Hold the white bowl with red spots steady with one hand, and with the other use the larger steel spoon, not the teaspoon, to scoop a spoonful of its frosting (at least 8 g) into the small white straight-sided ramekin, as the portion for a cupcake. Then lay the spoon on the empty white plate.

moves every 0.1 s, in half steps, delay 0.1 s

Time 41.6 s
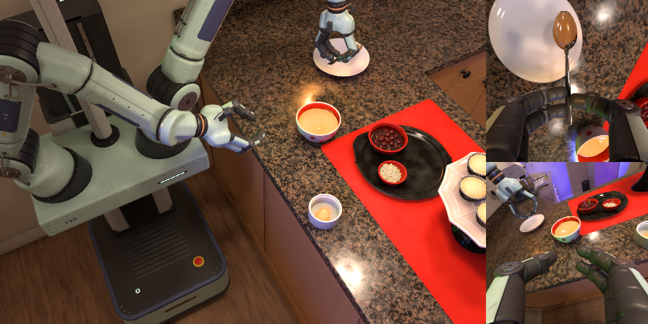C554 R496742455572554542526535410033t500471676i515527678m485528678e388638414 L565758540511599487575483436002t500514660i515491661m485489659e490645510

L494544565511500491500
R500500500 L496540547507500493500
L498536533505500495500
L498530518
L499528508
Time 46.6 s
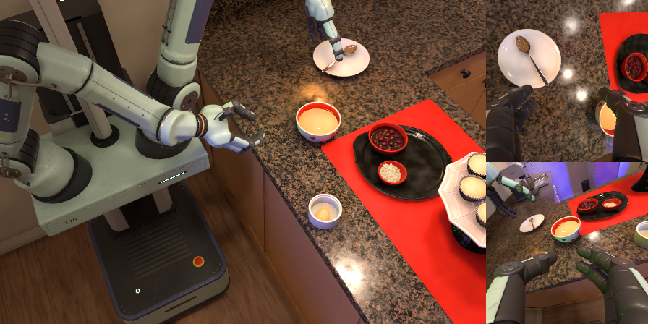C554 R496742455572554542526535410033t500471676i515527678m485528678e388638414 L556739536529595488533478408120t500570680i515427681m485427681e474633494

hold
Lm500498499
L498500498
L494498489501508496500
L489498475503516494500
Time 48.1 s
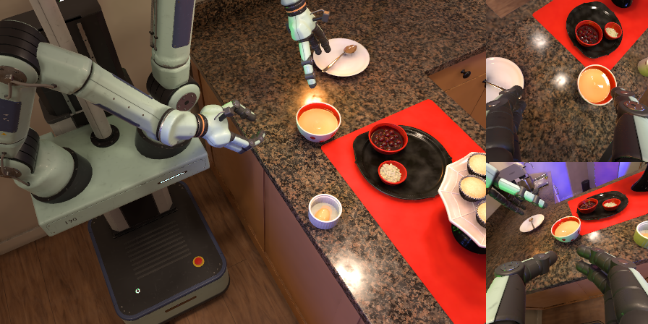C554 R496742455572555542526535410033t500471676i515527678m485528678e388638414 L544738511538589475470486405152t500592677i515410678m485410678e460628483

L479504448503536490500
L481508448503536490500
L483514446504536487500
L487524447504536487500
L496540452503532490500
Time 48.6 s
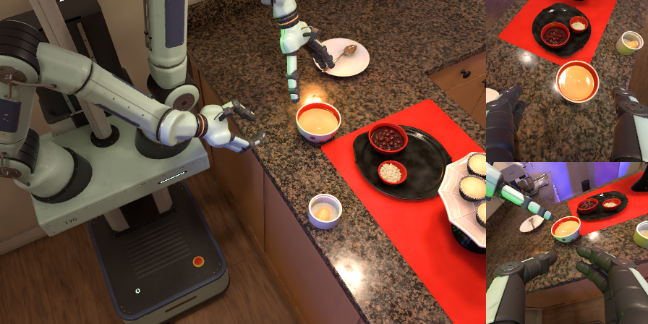C554 R496742455572554542526535410033t500471676i515527678m485528678e388638414 L539741497537586466440495420152t500592677i515410678m485410678e454627482

L503554459501526494500
L508556469501518496500
L507548475501512496500
L504526485
L499508496
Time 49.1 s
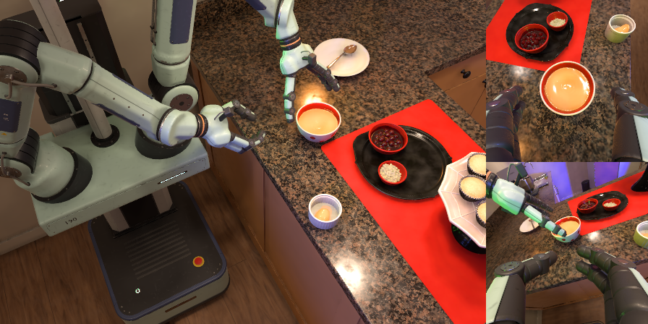C554 R496742455572555542526535410033t500471676i515527678m485528678e388638414 L540753487535585461426499433152t500592677i515410678m485410678e461628488

hold
hold
L500500500
L504508498t500497500i500503500m500504500
L507522493t500496501i500503501m500503501
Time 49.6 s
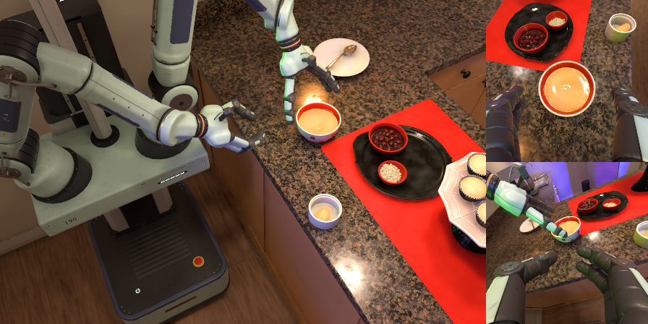C554 R496742455572554542526535410033t500471676i515527678m485528678e388638414 L540753487535585461426500433152t500592677i515410678m485410678e462628489

L509534489t500487504i500510503m500510503
L511540489t500499500i500501500m500501500
L510540487t500495501i500504501m500505501
L510540487t500505497i500496498m500496498
L511538489t500499500i500501500m500501500
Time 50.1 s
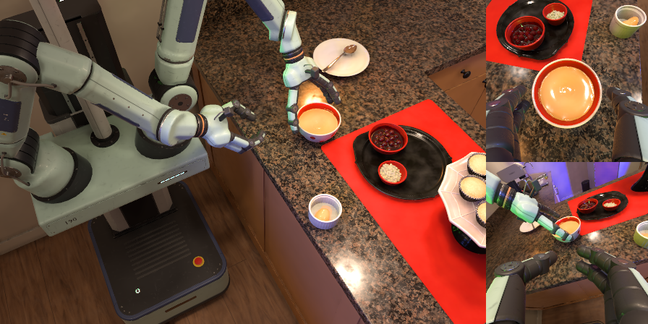C554 R496742455572554542526535410033t500471676i515527678m485528678e388638414 L543763484535585461426499433145t500584679i515416680m485417680e469631493

L509536491t500504498i500498498m500496498
L505526493i500499499m500498499
L501512496
hold
hold
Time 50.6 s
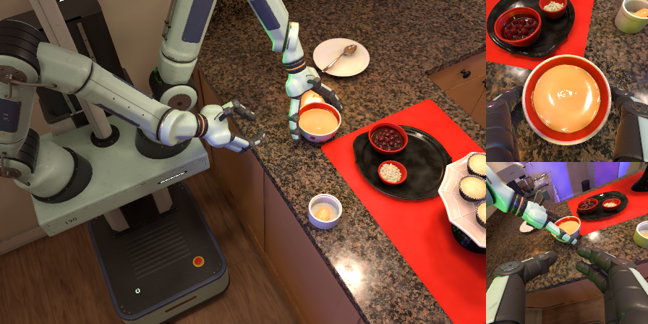C554 R496742455572554542526535410033t500471676i515527678m485528678e388638414 L544770483535585461426499433151t500588677i515414678m485414678e477634496

Lt500497500i500501500m500502500
Lt500494500i500505500m500505500
Lt500491500i500508500m500508500
Lt500490500i500510500m500510500
Lt500491500i500510500m500510500
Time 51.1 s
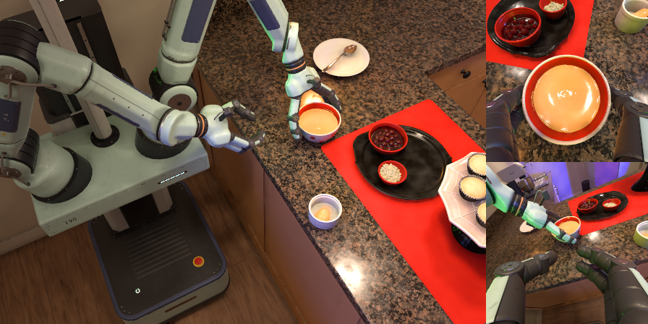C554 R496742455572554542526535410033t500471676i515527678m485528678e388638414 L544769483535585461426500433140t500581677i515419678m485419678e477634496

Lt500494500i500511500m500511500
Lt500495500i500503500m500504500
Lt500507500i500498500m500505500
Lt500501501i500503501m500502500
Lt500492502i500511501m500507501
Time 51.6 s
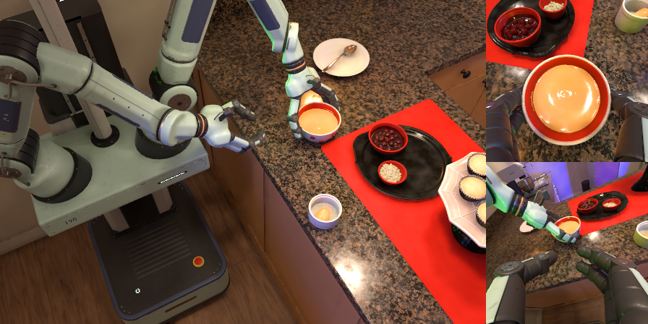C554 R496742455572554542526535410033t500471676i515527678m485528678e388638414 L544770483535585461426500433127t500578677i515426678m485431678e477634496

Lt500480502i500515501m500511501
Lt500480502i500516501m500513501
Lt500480502i500518502m500515501
Li500519502m500516501
hold
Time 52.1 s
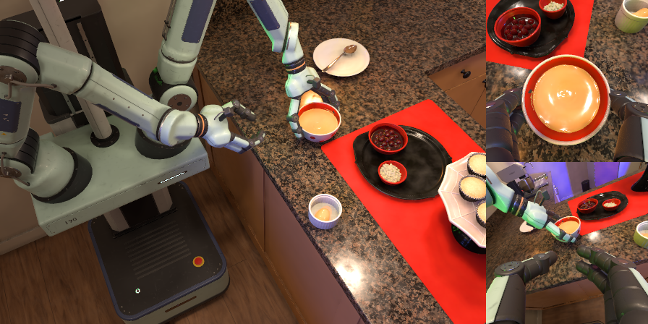C554 R496742455572554542526535410033t500471676i515527678m485528678e388638414 L544770483535585461426500433120t500573677i515427678m485432678e477634496

hold
L502486500
L502472500
L500456500
L496442501
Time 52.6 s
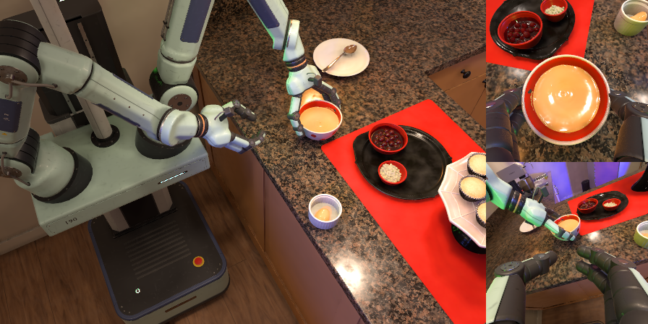C554 R497742455572555542526535410033t500471676i515527678m485528678e388638414 L545767483535585461426500433120t500573677i515427678m485432678e475633495

L498430500
L504428499
L527440488
L553458477500498500500
L573474468500496500500
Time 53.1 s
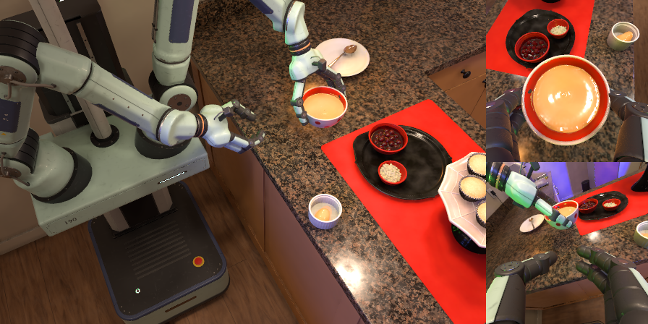C554 R496742455572554542526535410033t500471676i515527678m485528678e388638414 L548751481535585461426500432120t500573677i515427678m485432678e463629490

L580486467500496498500
L582490465500496498500
L584494465500496498500
L586496465500494498500
L586496465500494498500
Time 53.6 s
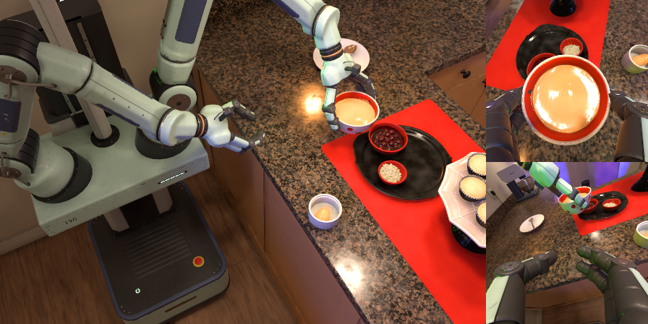C554 R496742455572554542526535410033t500471676i515527678m485528678e388638414 L570749472536585463429500430120t500573677i515427678m485432678e474632493

L586494463500494498500
L584494463
L586494463500496498500
L586494465499494496500
L584496465499494496500
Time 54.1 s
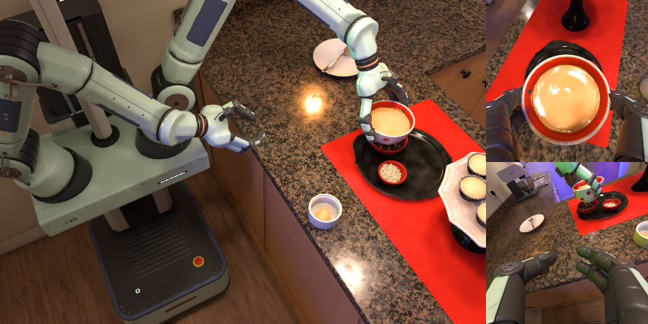C554 R497742455572554542526535410033t500471676i515527678m485528678e388638414 L593749462538585464432499427120t500573677i515427678m485432678e490640495

L582496465500494498500
L580498465500494498500e560542494
L579500468e557542491
L573506470499496496500e555544485
L565512471500496498500
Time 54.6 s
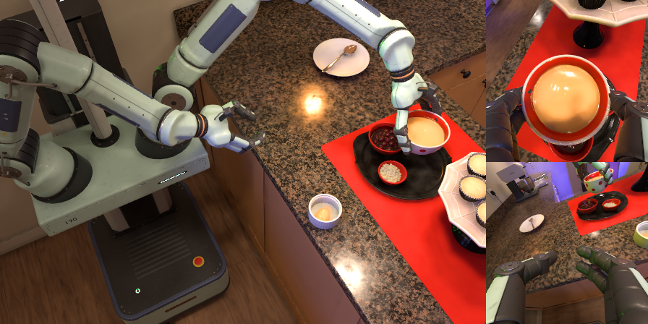C554 R497742455572555542526535410033t500471676i515527678m485528678e388638414 L614750453539585466435499424120t500572677i515427678m485432678e506651493

L544530480
L523544489
L508556499
L500554502499498496500
L496542502
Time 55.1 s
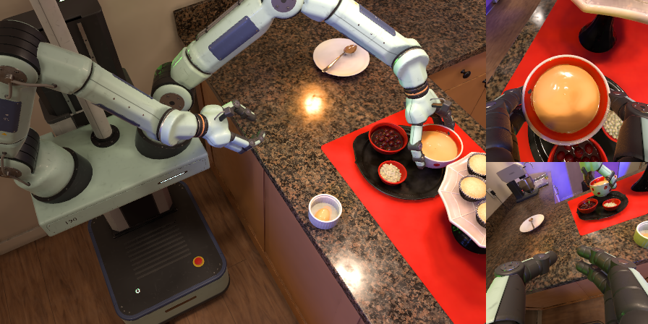C554 R497742455572555542526535410033t500471676i515527678m485528678e388638414 L623759449540585466437499423120t500572677i515427678m485432678e517661490

L496526501
L498516500
L498512500
L498506500
hold
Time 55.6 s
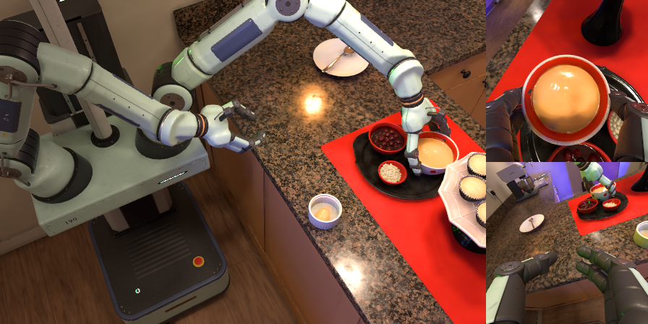C554 R497742455572555542526535410033t500471676i515527678m485528678e388638414 L623768449541585467437500422120t500573677i515427678m485432678e519664490

hold
hold
L498504500t500491501i500510501m500509500
Lt500501500i500500501m500500501
Li500499500m500499500
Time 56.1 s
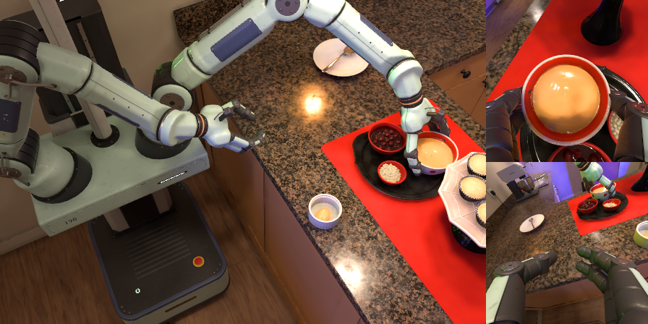C554 R496742455572554542526535410033t500471676i515527678m485528678e388638414 L623768449542585467437500422121t500573677i515427678m485432678e519664490

L500502500
Lt500500501i500499500m500499500
hold
Lt500503500i500495500m500495500
Lt500506500i500493500m500490500
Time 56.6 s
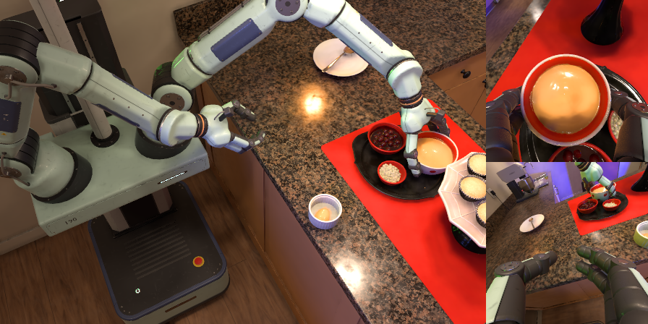C554 R496742455572554542526535410033t500471676i515527678m485528678e388638414 L623769449541585467437500422126t500576677i515424678m485430678e519664491

Lt500511500i500491500m500487500
L498492500t500514499i500495501m500487500
L493476505t500506501i500493500m500490500
L487458510
L482440514t500500501i500496500m500497500
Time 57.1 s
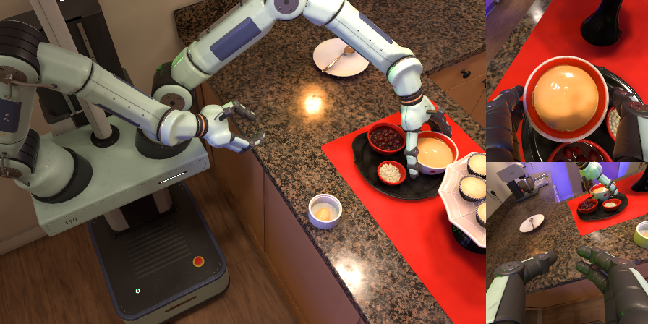C554 R497742455572555542526535410033t500471676i515527678m485528678e388638414 L622767450541585466437500422152t500590677i515413678m485412678e518663491

L474430517t500503499m500499500
L466426520
L458428522
L446434521
L436438520
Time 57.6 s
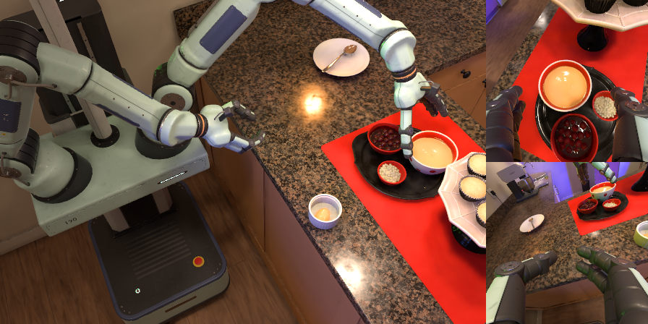C554 R496742455572555542526535410033t500471676i515527678m485528678e388638414 L613748455542584467437500422152t500592677i515409678m485409678e507652493

L432440521
L438448518
L451460512
L469474508
L485488506
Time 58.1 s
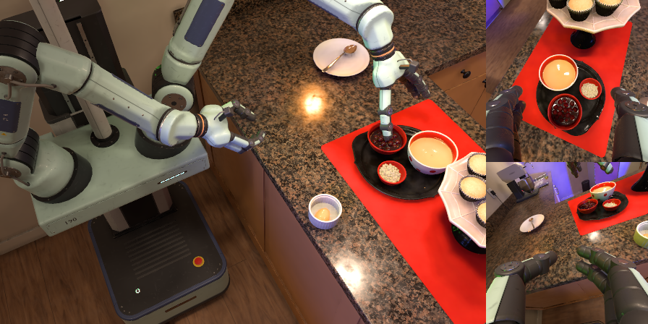C554 R496742455572554542526535410033t500471676i515527678m485528678e388638414 L598734460542584467437500422152t500592676i515409678m485409678e490640493

L496498502
hold
hold
hold
hold
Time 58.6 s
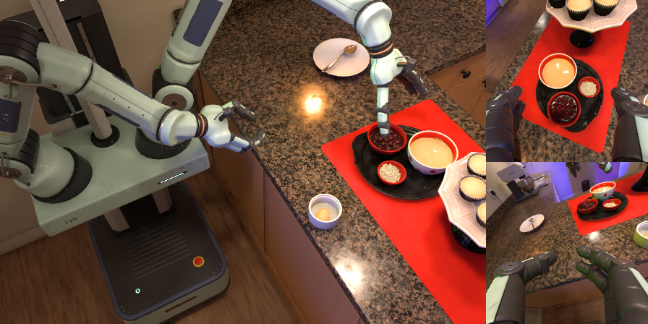C554 R496742455572554542526535410033t500471676i515527678m485528678e388638414 L597734460541585466437500422152t500592676i515409678m485409678e488639493

hold
hold
hold
hold
hold
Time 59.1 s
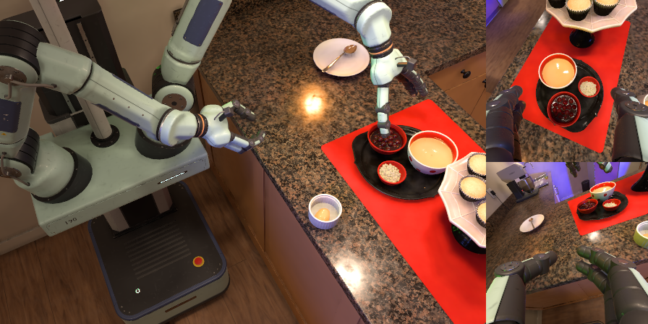C554 R496742455572554542526535410033t500471676i515527678m485528678e388638414 L597734460541585466437500422152t500592676i515409678m485409678e488639493

hold
hold
hold
hold
hold
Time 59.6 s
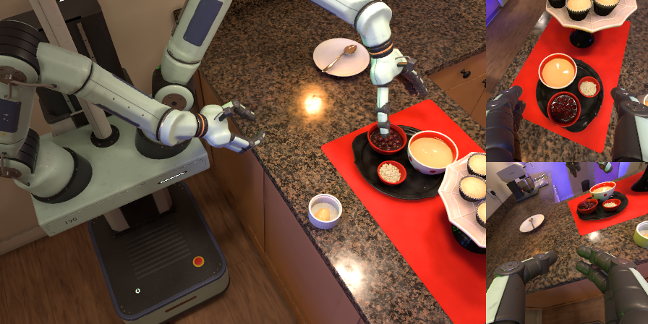C554 R496742455572554542526535410033t500471676i515527678m485528678e388638414 L597734460541585466437500422152t500592676i515409678m485409678e488639493

hold
hold
hold
hold
hold
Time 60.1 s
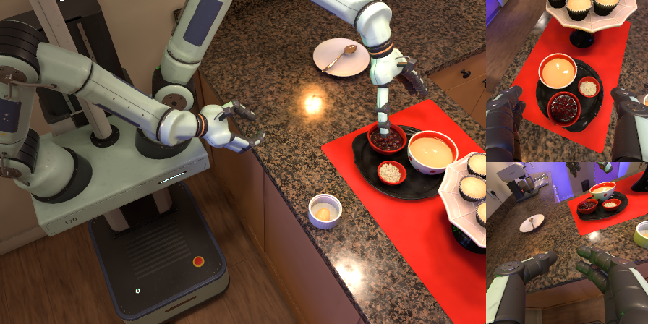C554 R496742455572554542526535410033t500471676i515527678m485528678e388638414 L597734460541585466437500422152t500592676i515409678m485409678e488639493

done
